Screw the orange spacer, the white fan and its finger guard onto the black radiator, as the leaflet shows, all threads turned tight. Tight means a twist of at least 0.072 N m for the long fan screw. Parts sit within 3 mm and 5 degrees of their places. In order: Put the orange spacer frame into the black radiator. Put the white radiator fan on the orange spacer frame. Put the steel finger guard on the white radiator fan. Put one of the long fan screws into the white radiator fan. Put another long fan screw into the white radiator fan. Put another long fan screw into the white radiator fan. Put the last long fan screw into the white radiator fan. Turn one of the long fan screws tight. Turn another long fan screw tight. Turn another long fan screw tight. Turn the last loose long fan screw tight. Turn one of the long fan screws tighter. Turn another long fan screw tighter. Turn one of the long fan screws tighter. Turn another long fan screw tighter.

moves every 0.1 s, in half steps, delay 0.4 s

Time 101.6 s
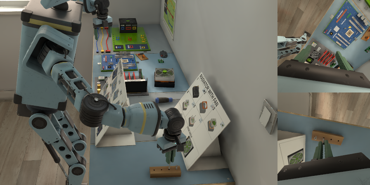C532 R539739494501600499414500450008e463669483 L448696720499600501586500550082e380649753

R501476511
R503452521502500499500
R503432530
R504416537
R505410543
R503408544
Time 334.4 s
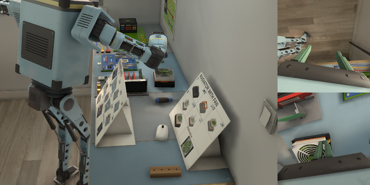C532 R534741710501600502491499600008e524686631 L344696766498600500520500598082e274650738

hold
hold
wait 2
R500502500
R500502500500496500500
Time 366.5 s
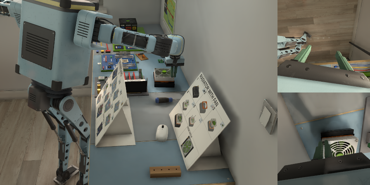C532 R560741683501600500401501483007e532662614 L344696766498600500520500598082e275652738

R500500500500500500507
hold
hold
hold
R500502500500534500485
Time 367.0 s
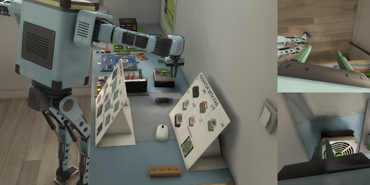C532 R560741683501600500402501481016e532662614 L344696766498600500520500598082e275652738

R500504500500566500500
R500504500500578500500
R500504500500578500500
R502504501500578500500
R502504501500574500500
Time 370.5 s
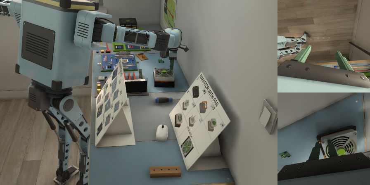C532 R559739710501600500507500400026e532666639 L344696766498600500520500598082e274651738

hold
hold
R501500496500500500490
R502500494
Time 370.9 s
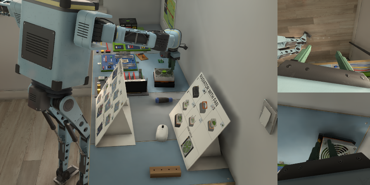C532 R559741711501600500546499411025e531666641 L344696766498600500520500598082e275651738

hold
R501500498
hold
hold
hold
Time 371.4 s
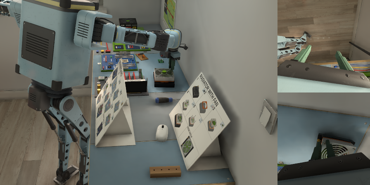C532 R559741710501600500545499411016e531666640 L344696766498600500520500598082e275651738

hold
R500500500500500500484
hold
hold
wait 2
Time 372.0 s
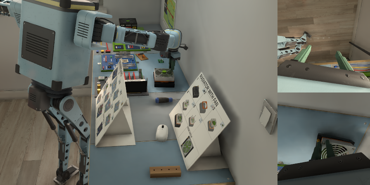C532 R559741710501600500545499411016e531666640 L344696766498600500520500598082e274651738

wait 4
R500500500500508500500
R500500500500520500500
R500500500500526500500
R500500500500524500500
R500500500500518500500
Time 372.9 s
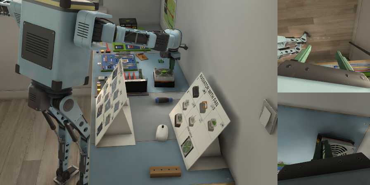C532 R559741710501600500545499411008e531666640 L344696766498600500520500598082e275651738

R500500500500512500500
R500500500500510500500
R500500500500512500500
R500500500500518500500
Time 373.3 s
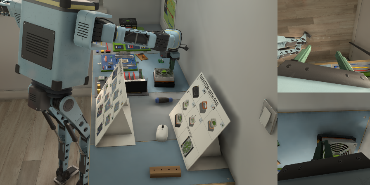C532 R559741710501600500532499405008e531666640 L344696766498600500520500598082e274651738

R500500500500524500500
R500500500500528500500
R500500500500530500500
R500500500500530500500
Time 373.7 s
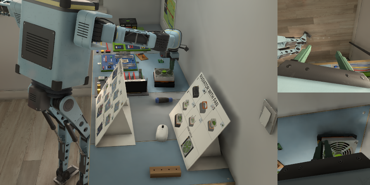C532 R559741710501600500522500402008e531666640 L344696766498600500520500598082e274651738

R500500500500528500500
R500500500500522500500
R500500500500514500500
R500500500500494500500
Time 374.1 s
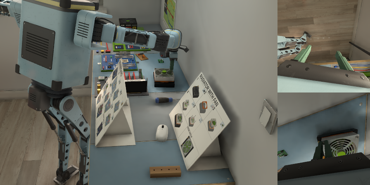C532 R559741710501600500502500400008e531667640 L344696766498600500520500598082e274651738

hold
hold
hold
hold
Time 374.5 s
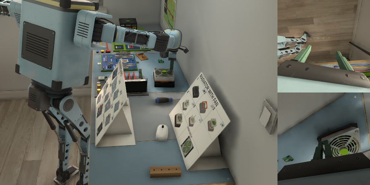C532 R559741710501600500485500401008e531667640 L344696766498600500520500598082e274651738

R500500500500500500510
R500500500500500500507
hold
hold
hold
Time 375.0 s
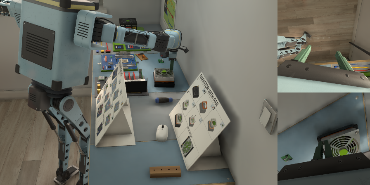C532 R559741710501600500490500401008e531667640 L344696766498600500520500598082e275651738

hold
hold
R500500500500498500500
R500500500500496500500
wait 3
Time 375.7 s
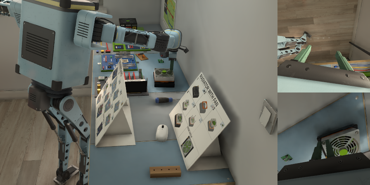C532 R559741710501600500490500401015e531667640 L344696766498600500520500598082e274651738

hold
hold
R500500500500500500485
hold
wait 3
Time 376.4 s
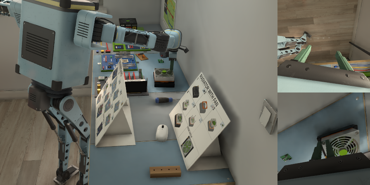C532 R559741710501600500491500400015e531667640 L344696766498600500520500598082e274651738

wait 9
R500500500500504500500
R500500500500512500500
R500500500500518500500
R500500500500518500500
R500500500500492500500
hold
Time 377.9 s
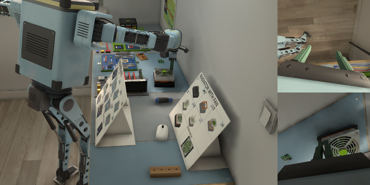C532 R559741710501600500490500400008e531667640 L344696766498600500520500598082e274651738

hold
hold
hold
R500500500500500500510
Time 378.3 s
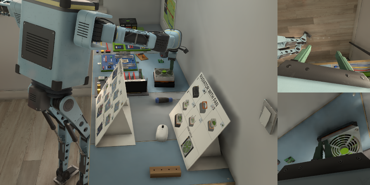C532 R559741710501600500485500401008e531667640 L344696766498600500520500598082e275651738

R500500500500500500507
hold
hold
hold
hold
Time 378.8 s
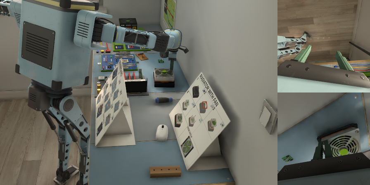C532 R559741710501600500487500401014e531667640 L344696766498600500520500598082e274651738

R500502500500546500485
R500502500500594500500
R500504500500610500500
R500502500500610500500
R500502500500610500500
R500502500500604500500
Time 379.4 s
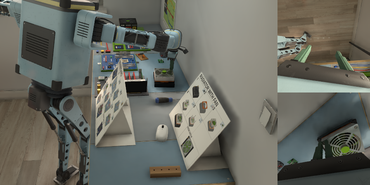C532 R559741710501600500474500403009e531667640 L344696766498600500520500598082e275651738

R501502498500566500500
hold
hold
hold
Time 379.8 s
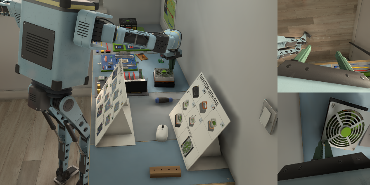C532 R559741710501600500407501463008e531668639 L344696766498600500520500598082e274651738

R500502500498500499510
R500502500498500499506
hold
hold
R502504501500496500500
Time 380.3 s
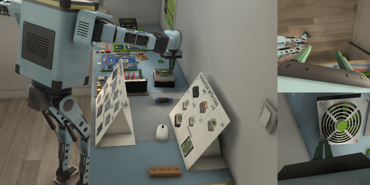C532 R559741710501600500402501481008e531668639 L344696766498600500520500598082e274651738

R502504501500472500500
R502506501500448500500
R500508500500436500500
R500510500500438500500
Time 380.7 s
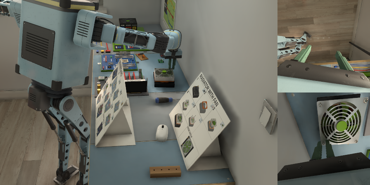C532 R559741710501600499402501481014e531668639 L344696766498600500520500598082e275651738

R499510497500460500500
hold
hold
R500510494497546501487
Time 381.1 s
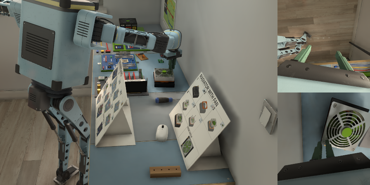C532 R559741710501600500415501447013e531668640 L344696766498600500520500598082e274651738

R500510494497592501500
R501510498500610500500e500500500
R501510498498612499500
R501510498498612499500
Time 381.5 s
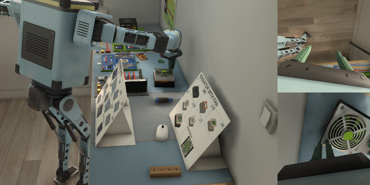C532 R559741710501600501419501441013e531668640 L344696766498600500520500598082e274651738

R501510498500604500500
R501510498500566500500
hold
R500510500500506500500
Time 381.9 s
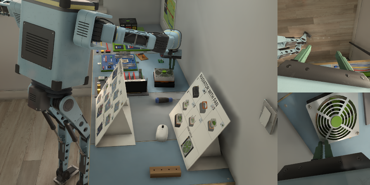C532 R559741710501600500402501518008e531668640 L344696766498600500520500598082e275651738

hold
hold
R502502501
hold
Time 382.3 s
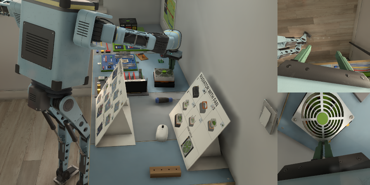C532 R559741710501600500416501554008e531669639 L344696766498600500520500598082e275651738

hold
hold
R500500500
hold
hold
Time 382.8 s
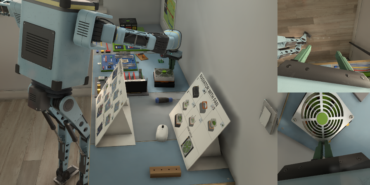C532 R559741710501600500416501555008e531669639 L344696766498600500520500598082e275651738

hold
R500500500500500500518
hold
hold
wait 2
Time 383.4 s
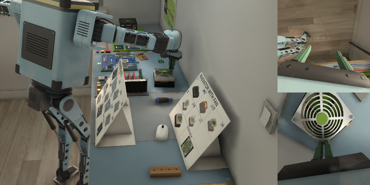C532 R559741710501600500416501555008e531669639 L344696766498600500520500598082e274651738

R498498499500482500500
R492494499500452500500
R473492499498434499500
R449492499498430499500
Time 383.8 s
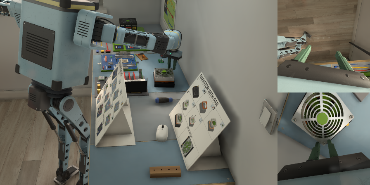C532 R559740710501600500416501555026e531669639 L344696766498600500520500598082e274651738

R433494498500430500500
R426494499499430502500
R426496499499432502500
R430496501499432502500
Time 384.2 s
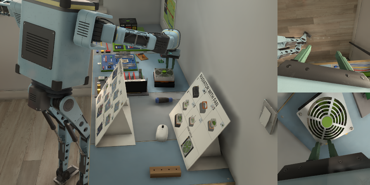C532 R555739710502600499402502521026e531668638 L345696766498600500520500598082e274651738

R446504498499430502500
R469514498500430500500
R487514500500450500500
R496508501499478502500
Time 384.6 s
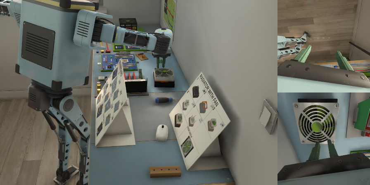C532 R539738709502600500405502468026e532667634 L344696766498600500520500598082e274651738

R500502500
hold
hold
R499502502500500500490
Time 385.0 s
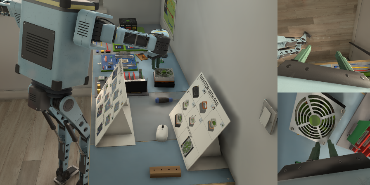C532 R533740709502600500427501432026e532668633 L344696766498600500520500598082e274651738

R498504506
hold
hold
hold
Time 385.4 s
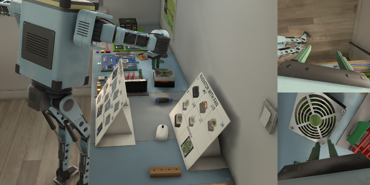C532 R533740709501600500427501431025e532668633 L344696766498600500520500598082e274651738

hold
hold
R500500500500500500484
hold
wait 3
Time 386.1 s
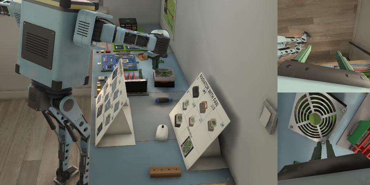C532 R533741710502600500428501431016e532668634 L344696766498600500520500598082e274651738

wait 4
R500500500500508500500
R500500500500520500500
R500500500500528500500
R500500500500526500500
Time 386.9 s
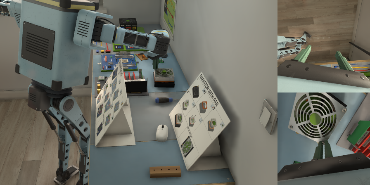C532 R533741710501600500428501431008e532668634 L344696766498600500520500598082e274651738

R500500500500518500500
R500500500500512500500
R500500500501512498500
R500500500501512498500
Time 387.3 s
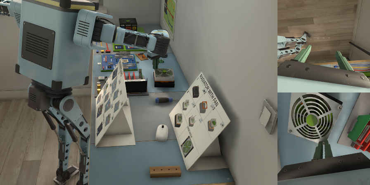C532 R533741710501600500418501443008e532668634 L344696766498600500520500598082e274651738

R500500500500518500500
R500500500500526500500
R500500500500530500500
R500500500500522500500
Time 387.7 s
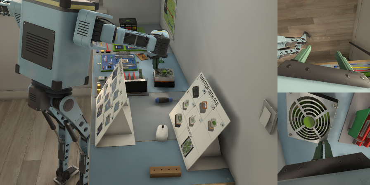C532 R533741710502600500413502450008e532669634 L344696766498600500520500598082e274651738

R500500500500514500500
R500502500500510500500
R500502500500510500500
R501502498500516500500
